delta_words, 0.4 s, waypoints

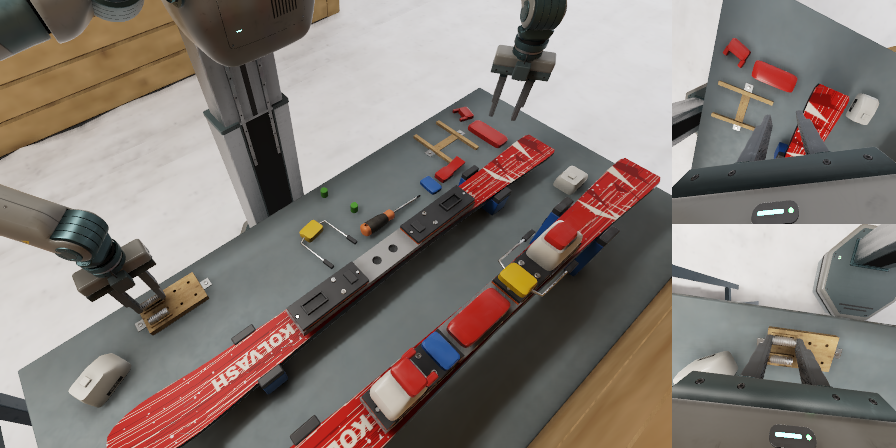R -450 760 347, 0 100 0, 79 0 62, 43. L 417 656 818, 0 100 0, 93 0 -36, 45. Base. Camera 801, -3 81 58, 100 4 0

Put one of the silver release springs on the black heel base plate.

R right 85 up 38 away 26 close 10 L right 0 B500500500
